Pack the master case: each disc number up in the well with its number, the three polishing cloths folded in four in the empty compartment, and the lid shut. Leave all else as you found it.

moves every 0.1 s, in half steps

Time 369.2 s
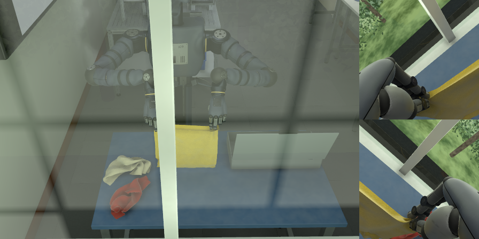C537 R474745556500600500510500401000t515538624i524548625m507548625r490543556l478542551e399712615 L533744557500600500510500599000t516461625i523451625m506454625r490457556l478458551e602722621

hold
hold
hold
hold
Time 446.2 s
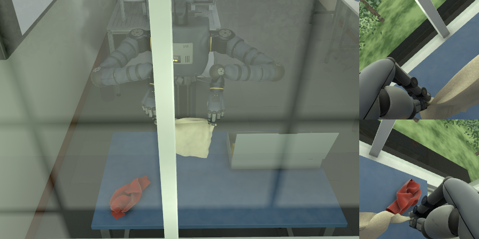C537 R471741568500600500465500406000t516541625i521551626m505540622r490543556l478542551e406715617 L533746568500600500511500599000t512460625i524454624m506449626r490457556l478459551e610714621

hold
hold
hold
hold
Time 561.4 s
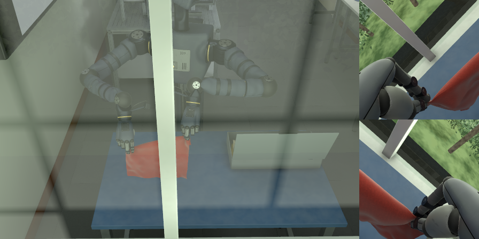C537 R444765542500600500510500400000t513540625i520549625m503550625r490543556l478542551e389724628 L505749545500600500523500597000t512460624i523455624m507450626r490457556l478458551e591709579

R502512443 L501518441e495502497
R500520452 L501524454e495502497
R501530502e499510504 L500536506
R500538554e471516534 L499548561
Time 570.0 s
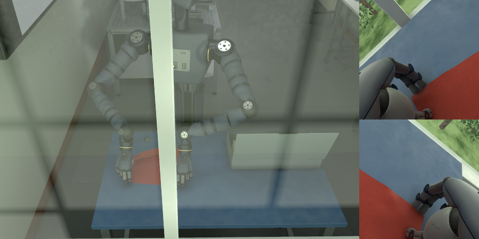C537 R436815551500600502490502401032t515523624i524571626m506569625r490540566l478539560e392747639 L498815545500600502507498600034t515477624i523426625m506430625r490459566l479461559e576740581

Ri500494500m500495500 Lt500496500m500504500
Rt500504500i500493500m500495500 Lt500496500i500505500m500504500
Rt500504500i500493499m500495500 Lt500496500i500505500m500504500
Rt500504500i500493499m500495500 Lt500496500i500505500m500504500
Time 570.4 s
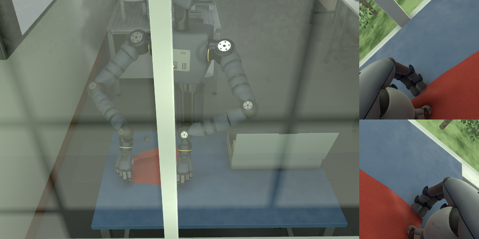C537 R436815551501600502490502401021t515528624i524565626m506562625r490540566l478539560e392747639 L498815545500600502507498600024t515472624i524430626m506435625r490459566l479461559e575740581

Rt500504500i500493500m500495500 Lt500496500i500505500m500504500
R501506502t500504500m500495500 Lt500496500i500506500m500505500
Rt500504500i500495500m500495500 Lt500496500i500506500m500505500
Rt499505500i500493500m500494500 Lt500496500i500506500m500505500
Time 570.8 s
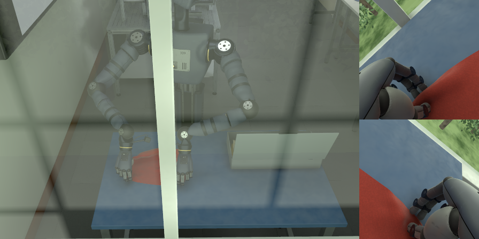C537 R436815551500600502490502401010t516532624i524558626m506557626r490540566l478539560e392747639 L498815545500600502507498600014t515467624i524435626m506441625r490459566l479461559e575739581

Rt499505500i500493500m500494500 Lt500496500i500507500m500505500
Rt500505500i499493500m500494500 Lt500496500i500507499m500505500
Rt500505500i499492498m500494500 Lt499495500i500507499m500505500
Rt500505500 Lt499495500i500507500m500505500
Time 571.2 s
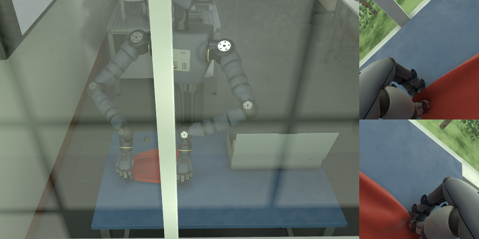C537 R436815551500600502490502401000t515537625i524550626m506550626r490540566l478539560e392747639 L498815546500600502507498600003t515463625i524443625m506447625r490459566l479461559e575740581

Rt500506500 Lt500495500m500505500
Rt500507498i499497499m499496498 Lt500493500i500506500m500506500
Rt502519493i497491496m499491495r500500498l501500498 Lt500492499i499507498m500505499
Rt503528487i495486494m498486492r500500497 Lt500492497i499505498m499505497
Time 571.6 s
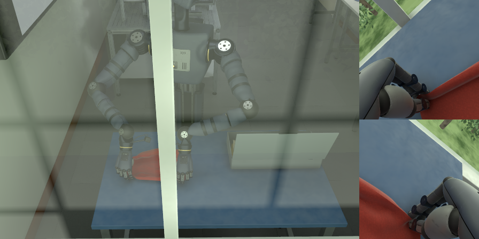C537 R437815552500600502490502401000t515538625i524549625m506547626r490540566l479539559e392747639 L498815546501600502507498600000t516461626i525448626m507450627r490459566l479461559e575739581

Rt503531485i494485493m498486491r500500497l501500497 Lt501480492i497510496m498510494r500500498l500499498
Rr500500497 Lt502470486i495514494m498515491r500500497l501500497
Rr500500497l501500498 Lt503467485i495516494m499516491l501499497
Rt503530486r500500497l500500498 Lr500500497l501499498
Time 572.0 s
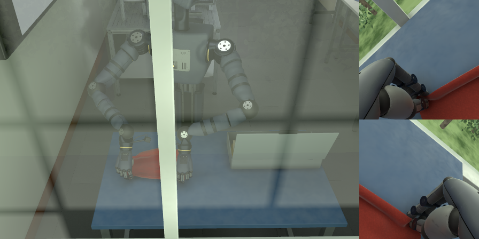C537 R437815552500600502490503401000t515539625i526547625m506546625r490540562l479539556e392747639 L498815546500600502507497600000t515460625i523449626m505451625r490459563l479461557e575739581

Ri493487494r500500497l500500498 Li498517493r500500497l500500498
Rl500500498 Ll500500498
Rr500501497l500501498 Lr500500497l500500498
Rl500501498 Ll500499498
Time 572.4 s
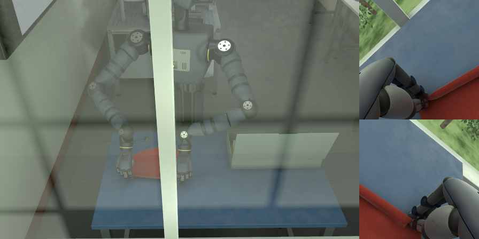C537 R437815552501600503490503401000t515540625i523548625m506545624r490540559l479540553e392747639 L498815546500600503507497600000t514460625i520448626m505452625r490459560l479460554e575739581

Ri495486493l500501498 Lr500499497l500499498
Rr500501499 Ll500499498
Rl500501499
Rr500501499 Lr499499499l500499499
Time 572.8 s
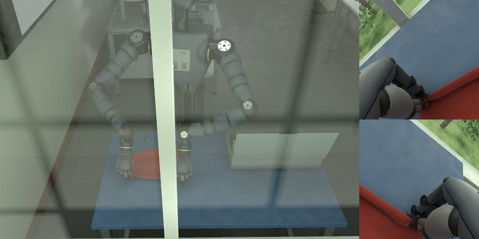C537 R437815552500600503490503401000t514543624i525547625m505542623r490541557l478541551e392747639 L498815546500600503507497600000t514460625i520448626m505452625r490459557l478459552e575739581

R498502501m499491495r500501499 L504502501
R498498501i493487494r499501499e495492497 L504498501
R498490501r499502499 L504492499r500499499
R498484499500498500500i493487494 L502486499500502500500
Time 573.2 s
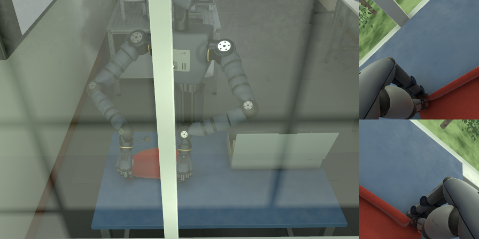C537 R437814552500600503490503401000t515542624i526547625m505542623r490542556l478542551e392746638 L498814546501600503507497600000t514460625i520448626m505452625r490458556l478458551e576739581

R498480501 L502480499
R498478501500498500500 L502478499500502500500
R500474500i495486493 L502474499500504500500
R500470500500498500500 L502472499500504500500
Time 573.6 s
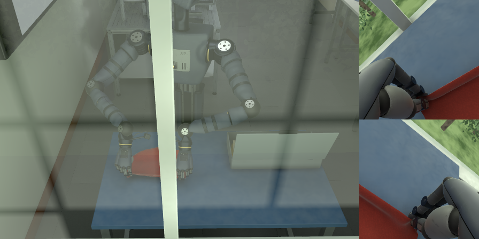C537 R437810552500600503491503400000t515542624i523548625m505542623r490543556l478542551e390744638 L498810546500600503509497600000t514461625i520448626m505452625r490457556l478458551e577737581

R501468502498496501500 L502468499500504500500e510478493
R499468502i493487494 L502466499498506501500e510476493
R499472502 L501472502
R500478500 L501480502500504500500
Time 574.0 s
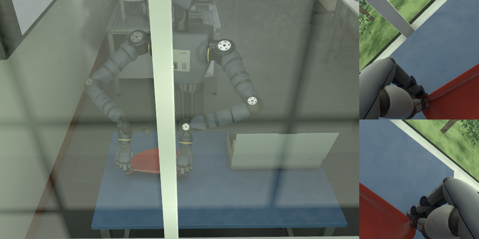C537 R437803552500600502493502400000t515542624i526547625m505542623r490543556l478542551e388741639 L498803546500600502512498599000t515461626i519448626m505453625r490457556l478458551e579733580

R500490500500498500500 L502490499
hold
hold
hold
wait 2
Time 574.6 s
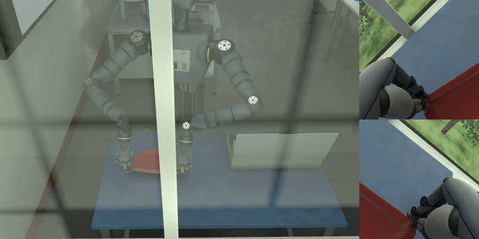C537 R437802552500600502494502400000t515542624i526547625m505542623r490543556l478542551e388741639 L498802546500600502513498599000t515461626i519448626m505453625r490457556l478458551e580732579

hold
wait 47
R500492500 L502492499
R500482500 L501484498
R500472500 L501472498500502500500
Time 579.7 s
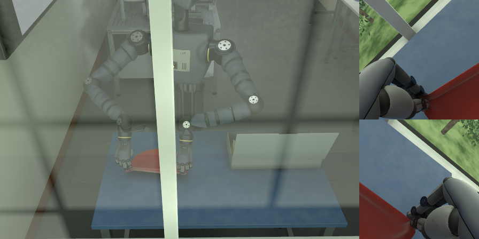C537 R437799552500600502494502400000t515542624i526547625m505542623r490543556l478542551e388740638 L498800546500600502514498599000t515461626i519448626m505454625r490457556l478458551e580732579

R501466502 L501464498498504501500
R502456501498498501500 L503456495498504501500
R502448501e488472495 L503450495500504500500
R502444499500498500500 L502444493498504501500
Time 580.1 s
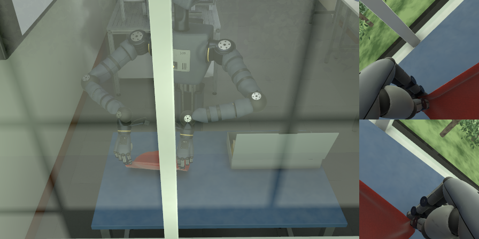C537 R437790552500600501495501400000t515542624i526547625m505542623r490543556l478542551e386736638 L499790545500600501517499599000t515461626i519448626m505454625r490457556l478458551e582728579

R502444499500498500500 L503444495498506501500e509470495
R504442499 L500442494e508466493
R502440499498498499500 L500440494500504500500e507466494
R499438498 L501438496499504498500
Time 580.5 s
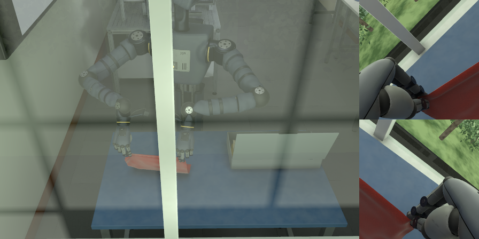C537 R438777552500600500496500400000t515542624i526547625m505542623r490543556l478542551e384731637 L499777543500600500520500598000t515461626i519448626m505454625r490457556l478458551e584721578

R499436496500498500500 L501436496499504498500
R501434496 L501434496500504500500
R500432494 L501432496
R500434494 L501436496
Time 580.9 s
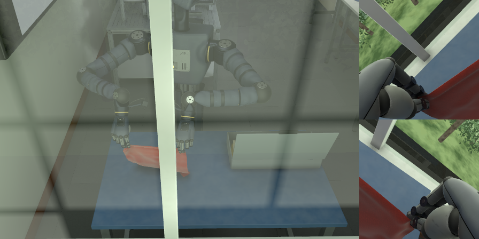C537 R438763551500600500497500400000t515542624i526547625m505542623r490543556l478542551e383725635 L499763542500600500522500598000t515461626i519448626m505454625r490457556l478458551e585715577

R498438494 L500438494500502500500e499466496
R498444494 L498442494
R498448494 L499448496
R498452494 L499454496
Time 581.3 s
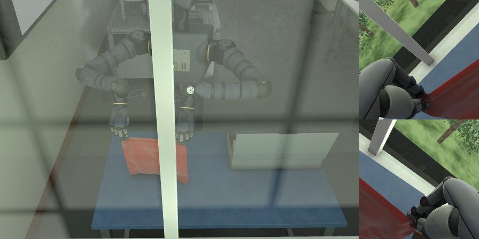C537 R438751550500600500497500400000t515542624i526547625m505542623r490543556l478542551e384719632 L499751541500600500523500597000t515461626i519448626m505454625r490457556l478458551e585709576

R498456494e502474491 L500456494
R498464494e500476494 L500464494
R499470496 L499470496
R499478498 L499478496
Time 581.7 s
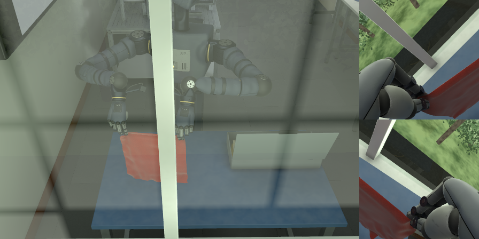C537 R438744549500600500497500400000t515542624i526547625m505542623r490543556l478542551e384715631 L499744540500600500523500597000t515461626i519448626m505454625r490457556l478458551e584705576

R499484498 L501484498
R499492498 L502492499
hold
L500500500
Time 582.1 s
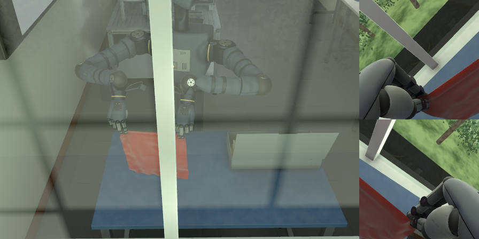C537 R438742548500600500497500400000t515542624i526547625m505542623r490543556l478542551e384714630 L499742540500600500523500597000t515461626i519448626m505454625r490457556l478458551e584704576

hold
hold
hold
hold
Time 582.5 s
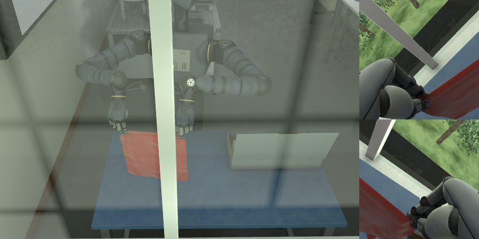C537 R438742548500600500497500400000t515542624i526547625m505542623r490543556l478542551e384714630 L499742540500600500523500597000t515461626i519448626m505454625r490457556l478458551e584704576

hold
hold
hold
hold
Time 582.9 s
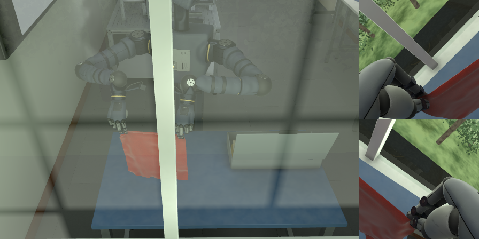C537 R438742548500600500497500400000t515542624i526547625m505542623r490543556l478542551e384714630 L499742540500600500523500597000t515461626i519448626m505454625r490457556l478458551e584704576

hold
hold
hold
hold
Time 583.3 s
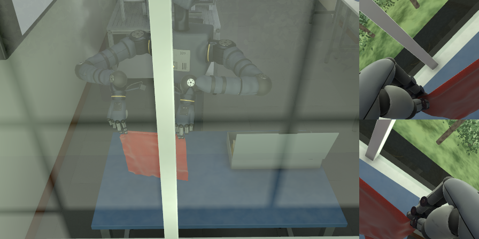C537 R438742548500600500497500400000t515542624i526547625m505542623r490543556l478542551e384714630 L499742540500600500523500597000t515461626i519448626m505454625r490457556l478458551e584704576

hold
hold
hold
hold
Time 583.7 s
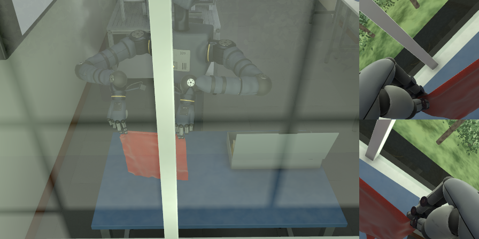C537 R438742548500600500497500400000t515542624i526547625m505542623r490543556l478542551e384714630 L499742540500600500523500597000t515461626i519448626m505454625r490457556l478458551e584704576

hold
hold
hold
hold
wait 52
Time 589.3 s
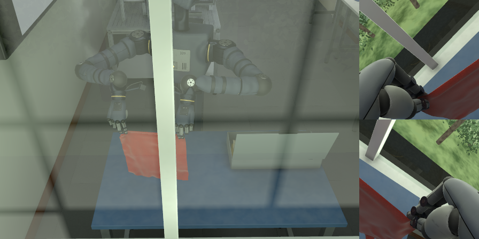C537 R438742548500600500497500400000t515542624i526547625m505542623r490543556l478542551e384714630 L499742540500600500523500597000t515461626i519448626m505454625r490457556l478458551e584704576

R495502470 L497502470
R490508438 L492508440
R490516424 L490516424e474502491
R491524436 L492526433
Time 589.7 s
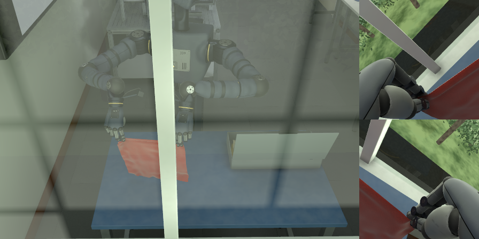C537 R436744538500600500497500400000t515542624i526547625m505542623r490543556l478542551e389714625 L497744530500600500523500597000t515461626i519448626m505454625r490457556l478458551e581705574

R499538496 L500538494
R508550562 L510550562
R510556597 L514554596
R512558601e457528557 L514556600e527524515
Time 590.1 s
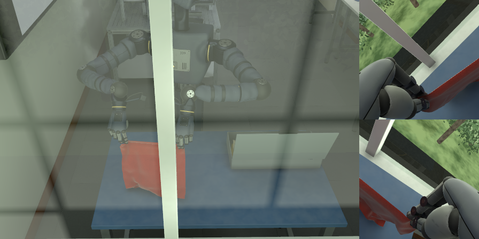C537 R437755548500600499497499400000t515542624i526547625m505542623r490543556l478542551e385720631 L499755540500600499523501597000t515461626i519448626m505454625r490457556l478458551e584710576

R512562597 L514560594
R513566592 L514564590
R515566592 L514566590
R514568594 L514566594
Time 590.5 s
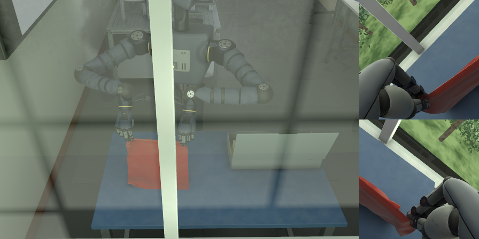C537 R440769568500600499497499400000t515542624i526547625m505542623r490543556l478542551e378726643 L501769560500600499523501597000t515461626i519448626m505454625r490457556l478458551e588717578

R513568592 L513566592e500538508
R511568584 L511568584e496538507
R509566570 L510566568
R507558552 L507558552
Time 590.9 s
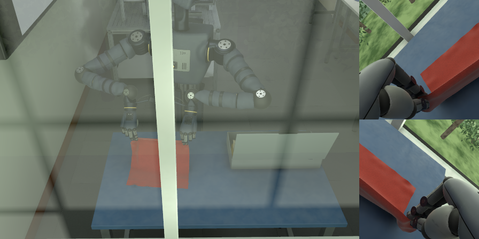C537 R442783585500600500497500400000t515542624i526547625m505542623r490543556l478542551e375733654 L503783576500600499523501597000t515461626i519448626m505454625r490457556l478458551e588726580

R505536530 L505536530
hold
L502502501
hold
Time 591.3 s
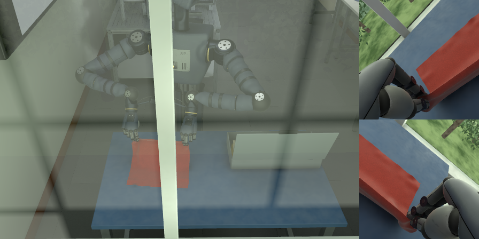C537 R443786587500600500497500400000t515542624i526547625m505542623r490543556l478542551e375735657 L504786579500600500523500597000t515461626i519448626m505454625r490457556l478458551e587729581

hold
hold
hold
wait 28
R498500488 L499500490
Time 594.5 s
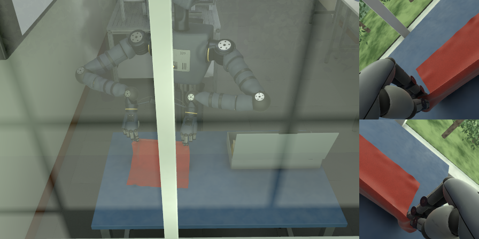C537 R443786587500600500497500400000t515542624i526547625m505542623r490543556l478542551e375735656 L504786579500600500523500597000t515461626i519448626m505454625r490457556l478458551e587729581

R496500472500498500500e504494484 L498500480500498500500
R493502456500496500500e506492477 L497502468
R492504444500496500500e508494472 L494504458500496500500
R492508440500496500500 L493508450500496500500
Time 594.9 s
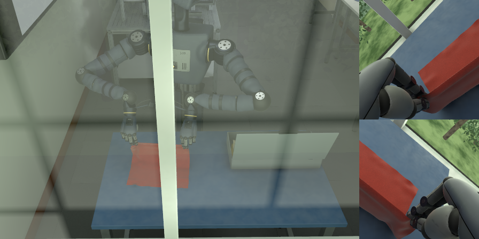C537 R442786580500600500499500400000t515542624i526547625m505542623r490543556l478542551e376734652 L503787574500600500522500598000t515461626i519448626m505454625r490457556l478458551e587728581

R492514440 L495512447
R494522437 L496522445500498500500e495494497
R494528439 L497530440
R495536441 L495536441
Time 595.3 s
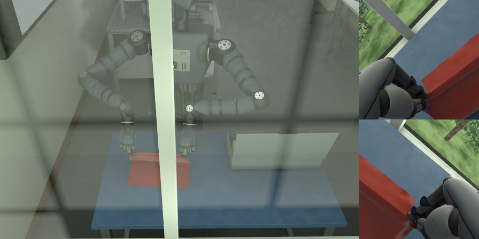C537 R441790567500600500500500400000t515542624i526547625m505542623r490543556l478542551e381736645 L502790562500600500519500598000t515461626i519448626m505454625r490457556l478458551e586728580

R494542445 L495540443
R496544451 L497540449
R496542457 L497542457
R495540464 L498542465
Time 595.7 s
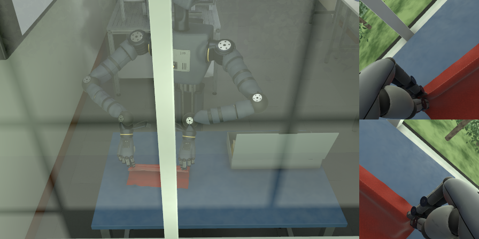C537 R440799556500600500500500400000t515542624i526547625m505542623r490543556l478542551e386739640 L501799551500600500519500598000t515461626i519448626m505454625r490457556l478458551e584731580

R497540470 L498540471e489510499
R497538478 L497536478
R498534486 L499532484
R498528494e509506495 L500528494
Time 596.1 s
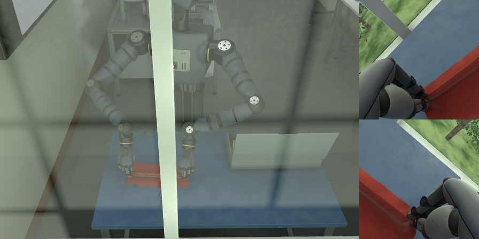C537 R439808549500600500500500400000t515542624i526547625m505542623r490543556l478542551e391743637 L501808544500600500519500598000t515461626i519448626m505454625r490457556l478458551e582733580

R499524498 L501522498
R499516498 L502518499
R500514500 L500514500
hold
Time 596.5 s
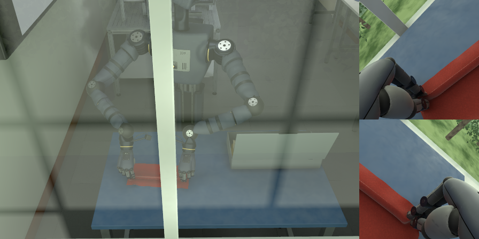C537 R439811549500600500500500400000t515542624i526547625m505542623r490543556l478542551e392744636 L501812544500600500519500598000t515461626i519448626m505454625r490457556l478458551e581735581

hold
hold
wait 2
Rt503523489i494490495m499495495r500499501 Lt503470487i501515494m499509494r500500501
Rt501507496i498501499m501508500r500498503l501498502 Lt501488494i503504497m501496498r500502503l500500502
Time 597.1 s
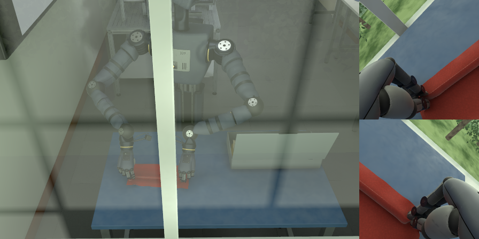C537 R439812549500600500500500400000t515542624i525547625m506543623r490543556l478542551e392744636 L501812544500600500519500598000t516461626i521448626m506454625r490457556l478458551e581735581

Rt500487500i500517501m501519503r500499505l500499504 Lt499508498i503487500m500483500r500502506l501503505
R500500500t500480501i501518501m501522503r500499506l500498505 L500500500t497516499i499486499m499478501l501503506
Rt498476502i499518499m501518503 Lt497519500i499482499m499478502l501502506
Rt499488501i499511500m500513501l501500502 Lt499511500i500489500m500489501r500500502
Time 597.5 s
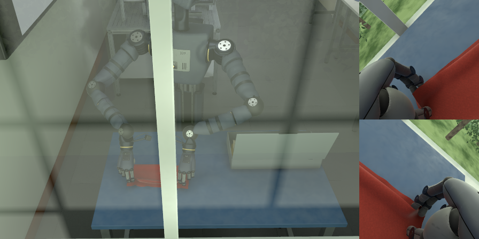C537 R439812549500600500500500400023t515526624i524566626m507563625r490541562l478539556e392744637 L501812544500600500519500598025t515474624i524435625m506432625r490459562l479461557e581735581

Rt500497500i499504499r500500502l501500502 Lt500503500i500495500m500497500r500500502
Rr500500502 Lm500501500r500500502l500500501
Ri500499500r500500502l500500502 Lr500500502
Lr500500502
Rr500499501
Rr500499501l501500501
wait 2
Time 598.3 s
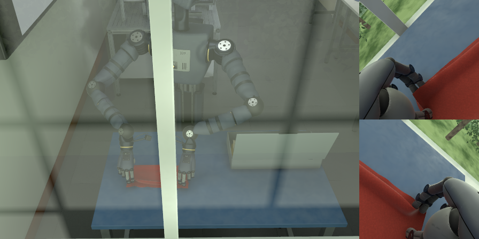C537 R439812549500600500500500400032t515523624i524570626m507570626r490540566l479539559e392744636 L501812544500600500519500598033t515477624i524430625m506429625r490459566l479461560e581735581

R500496500 L500496500
R500490500 L500492500
R499484498 L499486498
R499480498500498500500t500496500i500504500m500504500 L499482498t500504500i500495500m500496500
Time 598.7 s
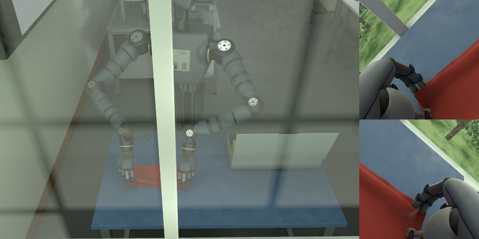C537 R439811549500600500500500400032t515523624i524570626m507570626r490540566l479539560e392743636 L501811544500600500519500598033t515477624i524430625m506429625r490459566l479461560e581735581

R500476500500496500500t500495500i500505500m500505500 L499478498500502500500t500505500m500495500
R501472502500494500500 L498476501500504500500
R501470504500492500500 L498474501500508500500
R504468507500488500500t500497500i500503500m500503500 L496472499500510500500t500504500i500497500m500497500
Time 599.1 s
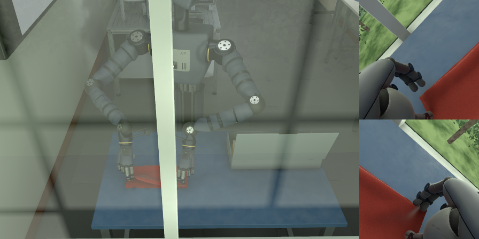C537 R439805549500600500504500400042t515519624i524575626m507575626r490540566l479539560e390740637 L500806544500600500523500597042t515481624i524425625m506425625r490459566l479461560e582732580

R508470512500484500500t500489500i500511500m500511500 L494470500500514500500t500512500i500488500m500489500e508476493
R510474518500480500500t500488500i500511500m500512500 L492472502500516500500m500489500e508474493
R512478526500474500500 L488474502500520500500
R514480531500468500500 L484478503500526500500m500497500
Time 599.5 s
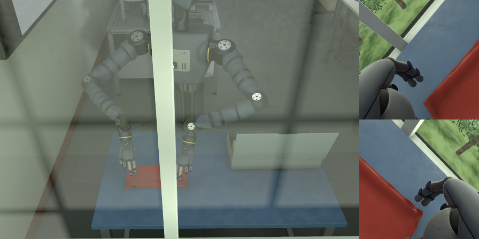C537 R441799553500600500519500402064t515507624i524586626m507587626r490540566l479539560e386737638 L498800544500600500534500594064t515492624i524414625m506414625r490459566l479461560e584727579

R515484535500466500500e479476513 L482480503500530500500
R515484535502466499500e479474513 L480482504500530500500
R516482533502466499500e482476510 L480484504500530500500
R517484535499466498500e483478512 L480482502500532500500
